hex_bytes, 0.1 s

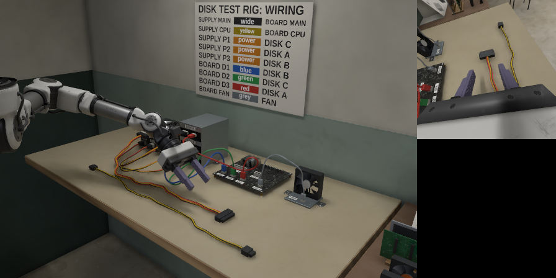R -31 475 954, 60 57 -56, -69 1 -73, 53. Base. Camera 549, 0 34 94, 100 0 0

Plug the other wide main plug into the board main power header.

8168028E47E580380E6BD800800800
